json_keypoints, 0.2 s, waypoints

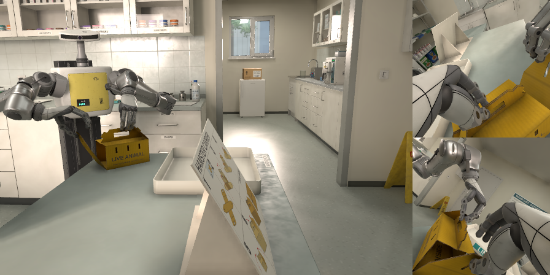R 682 -247 986, 20 55 -81, 28 76 59, 40, tips 14 22 134, 25 79 135, 7 79 135, -11 80 131. L 695 -76 972, -2 -21 -98, -97 24 -3, 0, tips 17 -43 133, 24 -58 135, 4 -56 134, -12 -53 131. Base. Camera 1968 -654 1236, -76 61 -22, 63 78 -2
{"right": {"points": [658.0, -313.4, 1083.2, 673.8, -270.0, 968.3, 690.5, -224.2, 1003.7], "thumb": [13.9, 22.3, 134.0], "index": [24.9, 78.7, 135.5], "middle": [6.6, 78.8, 135.5], "ring": [-11.2, 79.5, 131.4]}, "left": {"points": [696.6, -51.1, 1089.2, 684.8, -73.4, 971.4, 704.3, -78.1, 972.1], "thumb": [17.4, -43.4, 133.3], "index": [23.6, -58.4, 135.1], "middle": [4.4, -55.5, 134.4], "ring": [-11.7, -52.6, 131.4]}, "base": [0.0, 0.0, 0.000]}

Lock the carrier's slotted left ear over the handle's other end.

{"right": {"points": [659.2, -280.3, 1097.0, 675.7, -229.5, 985.5, 690.5, -185.9, 1023.5], "thumb": [13.9, 23.0, 134.0], "index": [24.8, 79.3, 135.4], "middle": [6.6, 78.4, 135.1], "ring": [-11.1, 79.7, 131.4]}, "left": {"points": [697.1, -51.3, 1088.5, 685.2, -73.4, 970.7, 704.6, -78.1, 971.4], "thumb": [18.4, -81.4, 112.3], "index": [20.5, -34.6, 123.0], "middle": [5.4, -43.7, 127.8], "ring": [-11.0, -46.0, 128.1]}}
